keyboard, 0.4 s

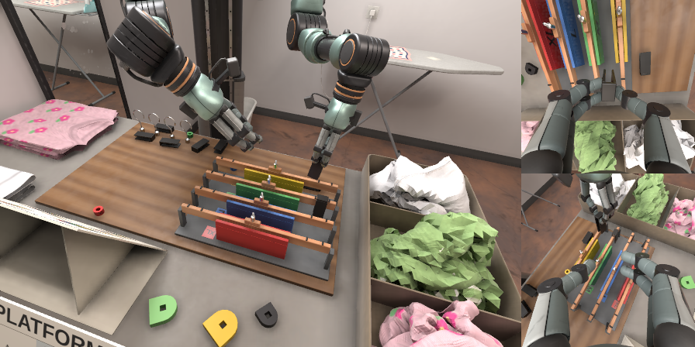R -5 289 464, 69 71 16, 22 0 -97, 35, tips 0 -27 146, 12 26 146, -12 25 146. L 174 382 526, -14 99 -7, 45 13 89, 13, tips 0 16 145, 12 -14 147, -12 -14 147. Base. Camera 1397, 4 64 76, 100 -6 0

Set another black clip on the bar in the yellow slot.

R> d1 r1 L> d28 f21 w13 i3 q9 l6 x13
